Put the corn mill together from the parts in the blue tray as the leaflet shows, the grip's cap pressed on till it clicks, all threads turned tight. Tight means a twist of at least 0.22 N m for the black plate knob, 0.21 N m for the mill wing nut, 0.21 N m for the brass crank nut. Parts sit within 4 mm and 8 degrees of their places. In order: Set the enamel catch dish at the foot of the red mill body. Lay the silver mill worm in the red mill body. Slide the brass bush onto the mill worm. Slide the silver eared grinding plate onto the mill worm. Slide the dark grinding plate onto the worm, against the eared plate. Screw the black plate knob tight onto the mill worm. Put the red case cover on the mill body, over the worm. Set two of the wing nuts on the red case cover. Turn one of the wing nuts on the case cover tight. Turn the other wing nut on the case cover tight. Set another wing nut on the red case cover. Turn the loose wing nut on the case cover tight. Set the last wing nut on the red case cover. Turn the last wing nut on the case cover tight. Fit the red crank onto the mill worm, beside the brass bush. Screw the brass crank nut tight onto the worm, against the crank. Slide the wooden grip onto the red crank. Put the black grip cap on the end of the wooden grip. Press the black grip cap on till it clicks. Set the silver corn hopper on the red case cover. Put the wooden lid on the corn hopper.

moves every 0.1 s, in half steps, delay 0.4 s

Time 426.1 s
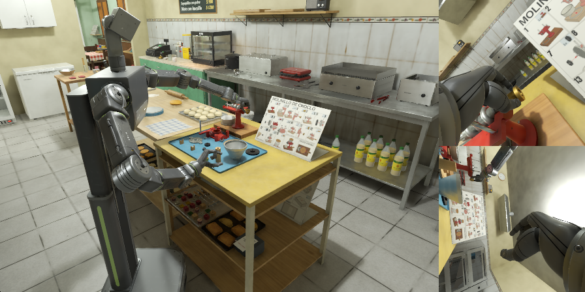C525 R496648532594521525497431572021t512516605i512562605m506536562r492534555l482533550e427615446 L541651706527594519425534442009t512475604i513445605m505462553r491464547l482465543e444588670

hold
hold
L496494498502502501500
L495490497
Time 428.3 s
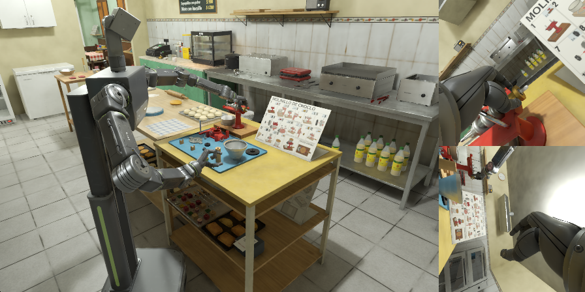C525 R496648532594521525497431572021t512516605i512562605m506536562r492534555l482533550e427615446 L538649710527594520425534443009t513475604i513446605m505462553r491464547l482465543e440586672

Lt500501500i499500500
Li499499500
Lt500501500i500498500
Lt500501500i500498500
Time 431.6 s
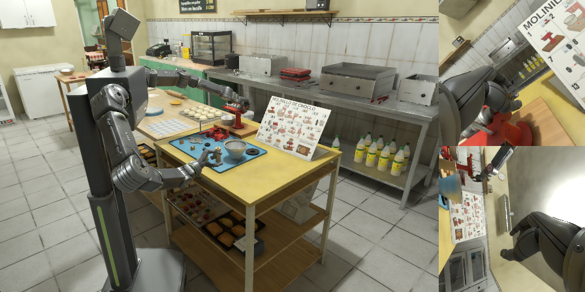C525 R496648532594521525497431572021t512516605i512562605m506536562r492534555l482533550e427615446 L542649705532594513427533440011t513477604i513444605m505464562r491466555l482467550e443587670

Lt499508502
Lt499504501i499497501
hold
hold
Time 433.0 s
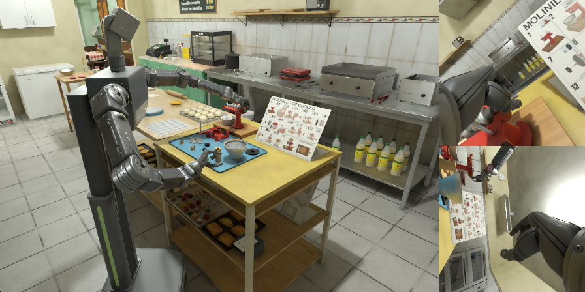C525 R496648532594521525497431572021t512516605i512562605m506536562r492534555l482533550e427615446 L542649705532594513427534440010t512477604i513445606m505463562r491466555l482467550e443587670

L489498508
L488500510
L488500510
L488500510
L487498511
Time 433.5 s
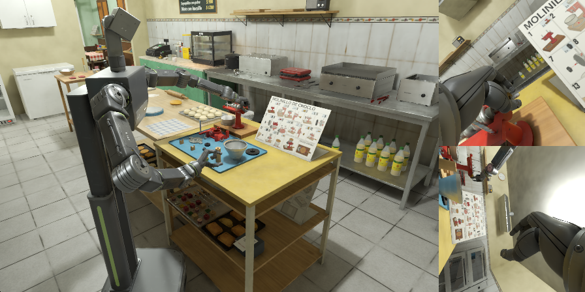C525 R496648532594521525497431572021t512516605i512562605m506536562r492534555l482533550e427615446 L542649706532594514427534440010t512477604i513445606m505463562r491466555l482467550e442587671

L485500512
L485500512
L487500511
L489500508t498500500
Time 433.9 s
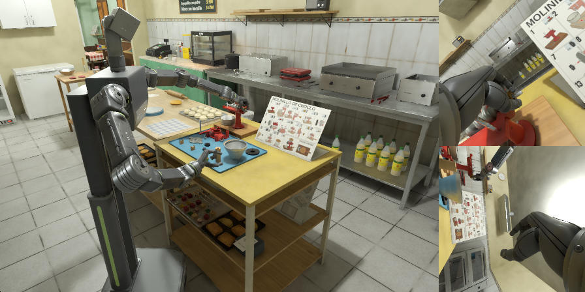C525 R496648532594521525497431572021t512516605i512562605m506536562r492534555l482533550e427615446 L541649707532594513427534440010t514476605i513445606m505463562r491466555l482467550e441587671

hold
hold
hold
hold
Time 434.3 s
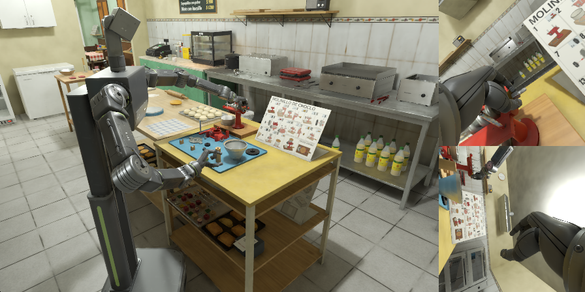C525 R496648532594521525497431572021t512516605i512562605m506536562r492534555l482533550e427615446 L539650709532594513427534440010t514476605i513445606m505463562r491466555l482467550e440587672

L497492496t497505500i499497499
L497484492
L491460486t497506499i499496499
L482436484
L470408484t500501500i500499501
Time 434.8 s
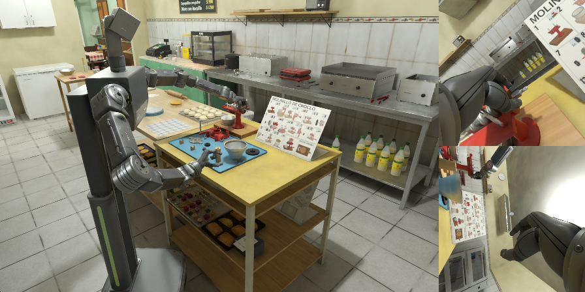C525 R496648532594521525497431572021t512516605i512562605m506536562r492534555l482533550e427615446 L538650710532594514427534440010t514476605i513445606m505463562r491466555l482467550e440587672

L461392488t501499501
L456380493t502498501
L454376496i500501500
L450378496
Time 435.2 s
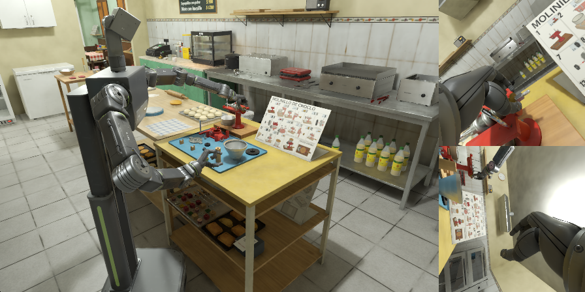C525 R496648532594521525497431572021t512516605i512562605m506536562r492534555l482533550e427615446 L537645709532594514427534440017t511482604i512441604m505463562r491466555l482467550e437584675

L443388497
L429440497
L420498498
L424544498
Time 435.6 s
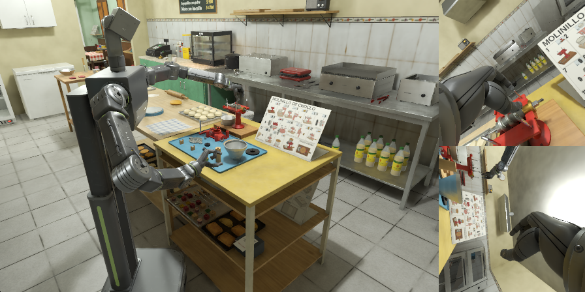C525 R496648532594521525497431572021t512516605i512562605m506536562r492534555l482533550e427615446 L530624708532594514428534440016t512480605i512441606m505463562r491466555l482467550e423576682

L436564498
L455556499
R499500497 L470542498
hold
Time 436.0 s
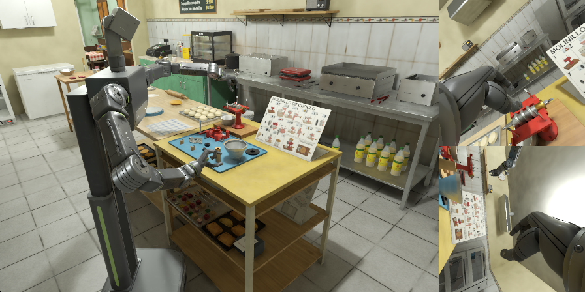C525 R496648532594521525497431572021t512516605i512562605m506536562r492534555l482533550e427615446 L519615708532594514428534440016t513480605i512441605m505463562r491466555l482467550e411575685

L491508495
hold
hold
hold
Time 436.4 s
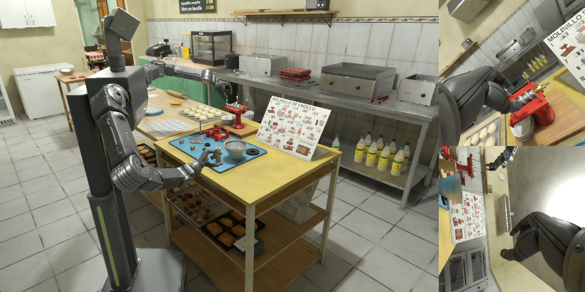C525 R496648532594521525497431572021t512516605i512562605m506536562r492534555l482533550e427615446 L512625708532594514427534440016t513480605i512441605m505463562r491466555l482467550e406575686

hold
Rt500497501i500504501
Rt500490501i500513501
Rt500481500i500521500
Rt500478498i500521498
Rt501483497i501514497
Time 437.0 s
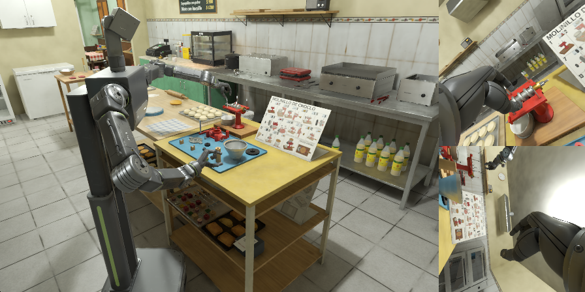C525 R496648532594521525497431572021t512516605i512563605m506536562r492534555l482533550e427615446 L511625708532594513427534440016t513480605i512441605m505463562r491466555l482467550e406575686

hold
hold
Rt500499500i500502499
hold
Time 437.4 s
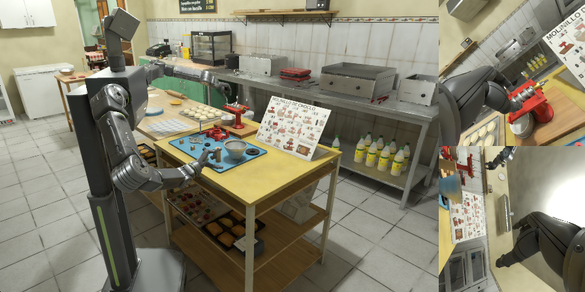C525 R496648532594521525497431572056t512493604i513587605m506536562r492534555l482533550e427615446 L511625708532594513427534440016t513480605i512441605m505463562r491466555l482467550e406575686

B498501501
B490505508
B479511518
L488496505500500500500 B472514522
B476512519
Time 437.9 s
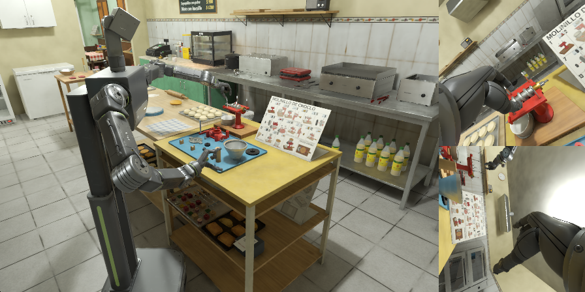C525 R496648532594521525497431572059t513489603i513586605m506536562r492534555l482533550e427615446 L511625708532594513427534440016t513480605i512441605m505463562r491466555l482467550e405575686

B488507510
B496508508
B495517514
B491529524
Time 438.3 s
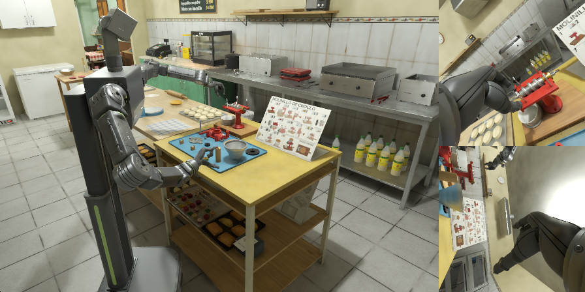C525 R490649541593522529494430571058t513490603i513585605m506536562r492534555l482533550e424615452 L498625716531594515430533437016t513480605i512441605m505463562r491466555l482467550e392575691

B486540533
B483548540
B480553544
B480555545
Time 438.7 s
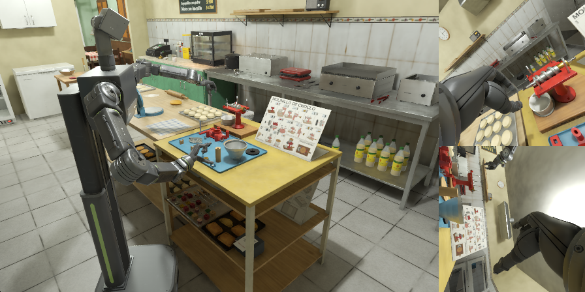C525 R486649549592522533491430571058t513490603i513585605m506536562r492534555l482533550e423615459 L487624725530594517432534435016t513480605i512441605m505463562r491466555l482467550e384575696

B481552543
B483547539
B486539533
B490529524
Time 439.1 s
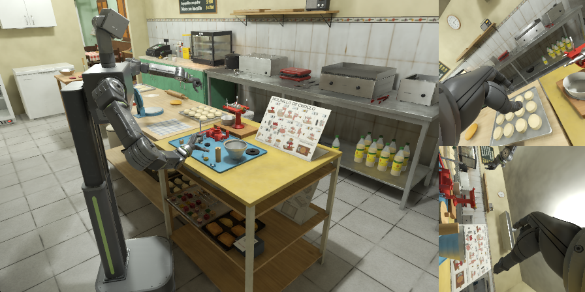C525 R477648584588521543482431570058t513490603i513585605m506536562r492534555l482533550e426615486 L457625759529594519440533427016t513480605i512441605m505463562r491466555l482467550e359575716

L499496493 B494517514
hold
hold
hold
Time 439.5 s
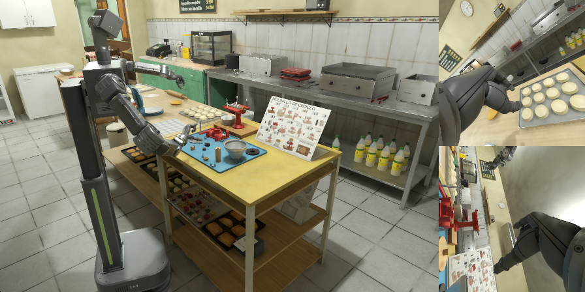C525 R464648619581521554474431567058t513490603i513585605m506536562r492534555l482533550e426615517 L423626791526594523450533420016t513480605i512441605m505463562r491466555l482467550e329575736

hold
hold
hold
hold
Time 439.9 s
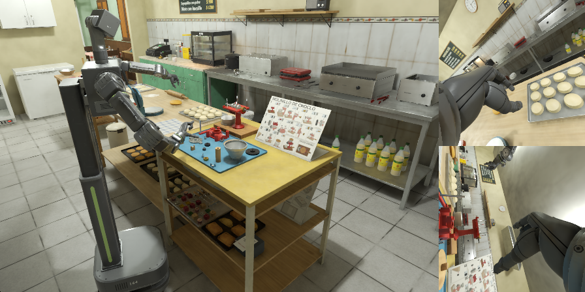C525 R463648622581521555473430567058t513490603i513585605m506536562r492534555l482533550e426615519 L419625793525594524451533419016t513480605i512441605m505463562r491466555l482467550e327575737

hold
hold
hold
hold
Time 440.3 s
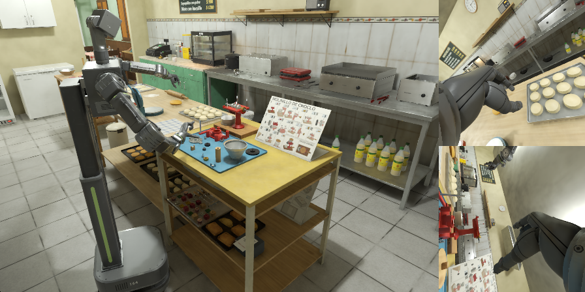C525 R462648623581521555473431567058t513490603i513585605m506536562r492534555l482533550e426615519 L418626794525594523451533419016t513480605i512441605m505463562r491466555l482467550e326575737

hold
hold
Rt500502501i499500500
R494498500497500503500t500509500i499495499
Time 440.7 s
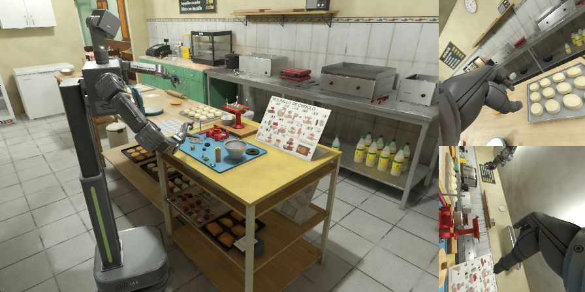C525 R463648623581521555473431567058t513490603i513585605m506536562r492534555l482533550e426615519 L419625793525594523451533419016t513480605i512441605m505463562r491466555l482467550e327575737

R488498505495500507500t500512496i500489491
R478496515491500514500t500511494i500489489
R467496523486500521500i501490487
R456494532480500529500i500497494
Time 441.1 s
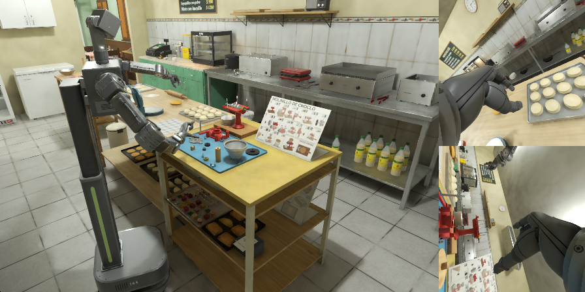C525 R463648623581521555473431567058t513490603i513585605m506536562r492534555l482533550e426615519 L418625793525594523451533419016t513480605i512441605m505463562r491466555l482467550e327575737

R448494538477500535500t496494494i500496497
R443492542477500537500t499496490i500497499
R442492546476498539500t499501488
R447498549474498540500
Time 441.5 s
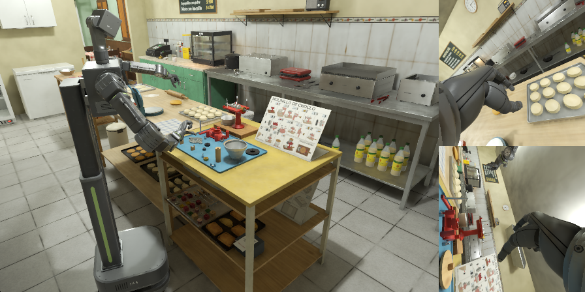C525 R459648626579532553479433571030t517510604i513570593m506536562r492534555l482533550e425616518 L418625793525594523451533419016t513480605i512441605m505463562r491466555l482467550e327575737

R454504551473498539500t500504495
R464512552472498540500t500503497
R472518556472498540500t500501500i500498500e561484577
R485526557472498540500t500503500i501496499m500500499r500500499l500500499e560478586
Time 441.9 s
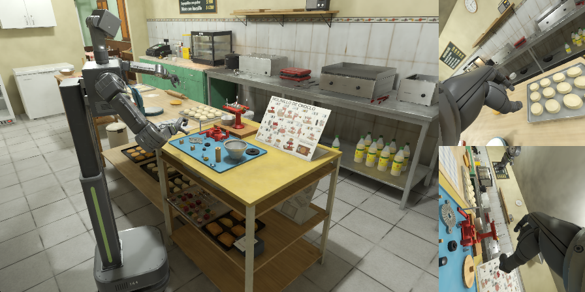C525 R451648632571551548492439578033t513506596i513567591m506536562r492534555l482533550e426617521 L418625793525594523451533419016t513480605i512441605m505463562r491466555l482467550e327575737

R498532562472500540500t500502499i500501500m500500501r500499500l500500501e557476591
R509540565473500541500t500505499i500499500m500501500l501500500e551474597
R517548571473500541500t500501499i499503500m500500501r500500501l500500501e547472601
R528554575474500540500i500501500e541468606
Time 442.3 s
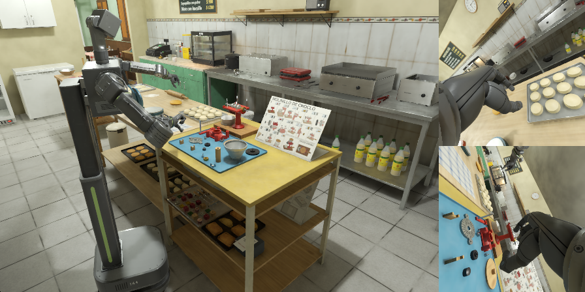C525 R444651642555575537505453588028t513510592i513565591m506536562r492534555l482533550e437615534 L418625793525594523451533419016t513480605i512441605m505463562r491466555l482467550e327576737

R535558576473500539500
R541562577473500539500
R544564577474500540500
R542558572479502536500
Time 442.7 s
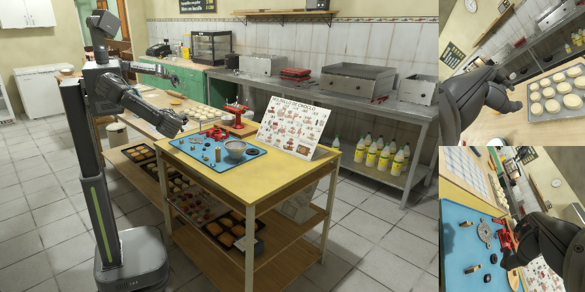C525 R445659654535590524513470594025t513513591i513565591m506536562r492534555l482533550e445611551 L418625793525594523451533419016t513480605i512441605m505463562r491466555l482467550e326575737

R539548562482502530500
R529534546485502522500
R520522531491502514500
R512510516495500507500
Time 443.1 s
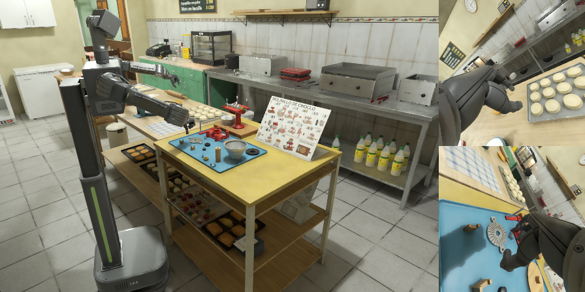C525 R450669665516598511517487598026t513513590i513566591m506536563r492534556l482533551e448606566 L418625793525594523451533419016t513480605i512441605m505463562r491466555l482467550e326575737

hold
hold
hold
hold
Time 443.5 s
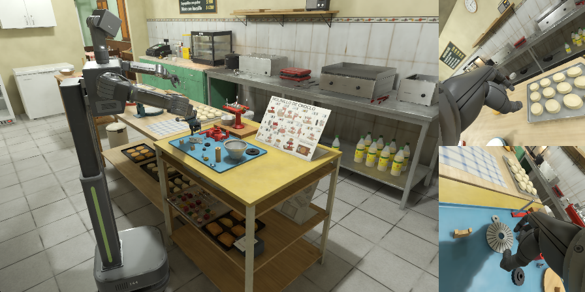C525 R456677674501600500519499598026t513513590i513566591m506536563r492534556l482533551e447602583 L418625793525594523451533419016t513480605i512441605m505463562r491466555l482467550e326575737

R496508498
R494518497
R493536498
R493550498
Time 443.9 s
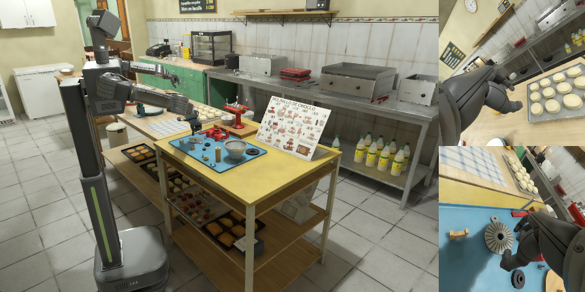C525 R457677675500600500519500598026t513513590i513566591m506536563r492534556l482533551e447602584 L418625793525594523451533419016t513480605i512441605m505463562r491466555l482467550e326575737

R494554500
R496552498e479526522
R497542497e482520519
R499532496
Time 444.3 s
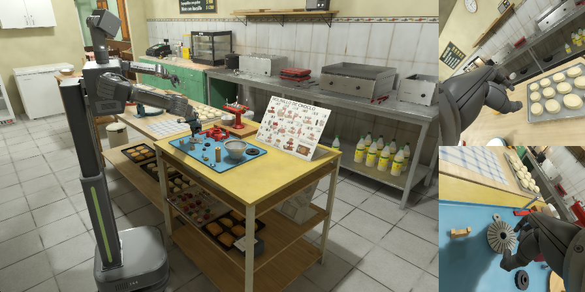C525 R456681675500600500519500598026t513513590i513566591m506536563r492534556l482533551e446603585 L418625793525594523451533419016t513480605i512441605m505463562r491466555l482467550e326575737

R499524496500502500500
R497518497
R499510499
R497506497
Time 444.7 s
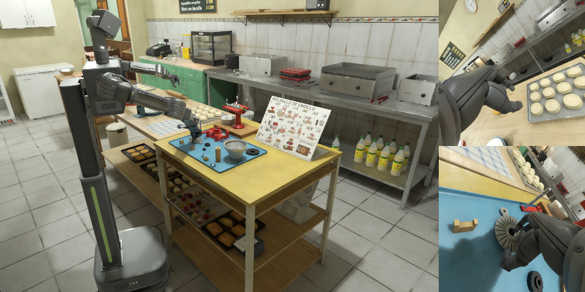C525 R456690675500600500519500598026t513513590i513566591m506536563r492534556l482533551e442609588 L418625793525594523451533419016t513480605i512441605m505463562r491466555l482467550e326575737

hold
Rt501502500i500498501
Rt501504500i500496501
hold
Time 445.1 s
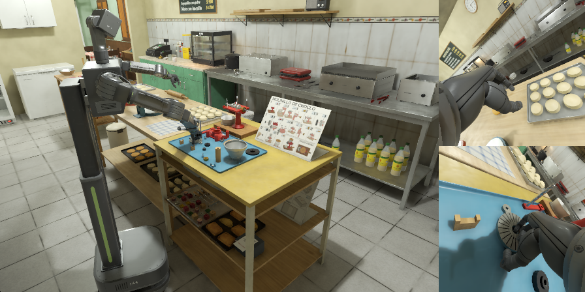C525 R456692675500600500520500598025t513513590i513565591m506536563r492534556l482533551e441610589 L418625793525594523451533419016t513480605i512441605m505463562r491466555l482467550e326575737

Rt500503500i500496501
Rt500502500i500496501
hold
Rt500497500i501495500
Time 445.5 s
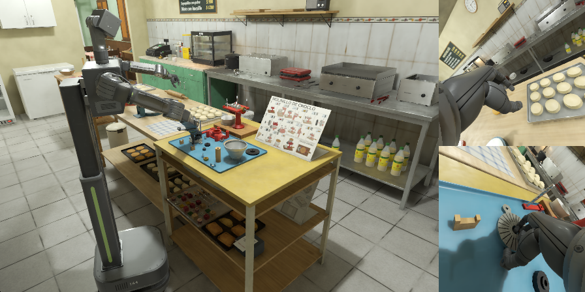C525 R456692675500600501520499598021t514516590i514563591m506536563r492534556l482533551e441610589 L418625793525594523451533419016t513480605i512441605m505463562r491466555l482467550e327575737

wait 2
Ri501495500
hold
Ri501495500
Rt500505499i500496499r500500499l500500499
Rt501515496i502487494m500500498r500500498l500500498
Rt502524492i504479488m500500497r500500497l501500498
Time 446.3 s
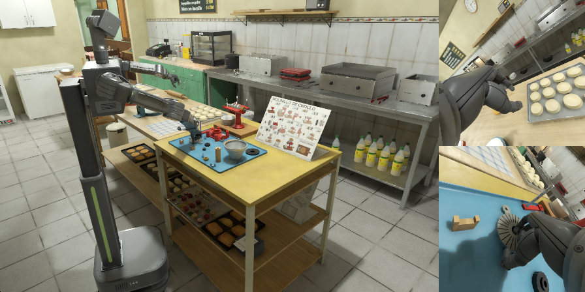C525 R456692676500600501520499598021t513514591i514560591m506536563r492534556l482533551e441610589 L418625793525594523451533419016t513480605i512441605m505463562r491466555l482467550e326575737

Rt503523491i505477486l501500498
Rt503524490i505476486m500500497r500500498l501501498
Rm500500497r500500498
Rr500500498l500500498
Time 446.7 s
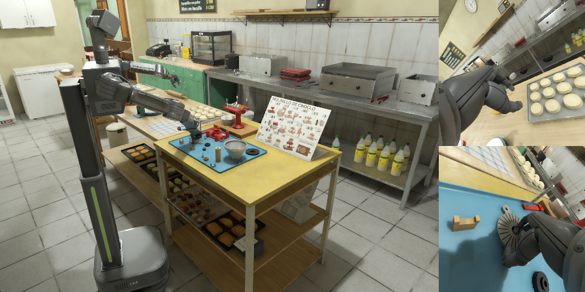C525 R456692676500600501520499598017t513518590i514559591m506536561r492534554l482533549e441610589 L418625793525594523451533419016t513480605i512441605m505463562r491466555l482467550e326575737

Rm500500497r500500498l500500498
R499504496
R499498496m500500497r500500498l500500498
R499490496
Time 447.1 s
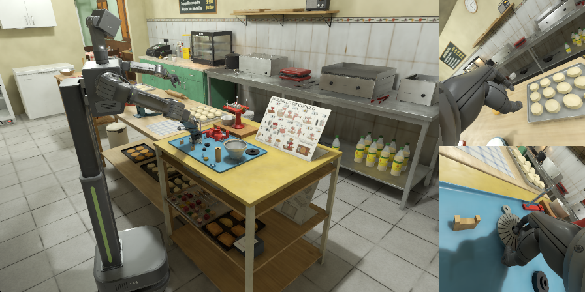C525 R456692675500600501519499598017t513519590i514560591m506536557r492534551l483534547e441610589 L418625793525594523451533419016t513480605i512441605m505463562r491466555l482467550e326575737

R499476496
R499460496500500500500m500501499r500501498l500501499
R497442497t502524488i506475483
R496432496
R496438498
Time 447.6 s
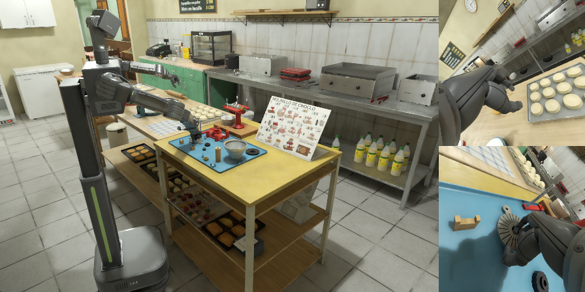C525 R456692675500600500519500598016t514519591i514559592m506536554r492534549l482533544e442609588 L418626793525594523451533419016t513480605i512441605m505463562r491466555l482467550e326575737

R497454497r499501499l500501499e514472495
R499472499
hold
hold
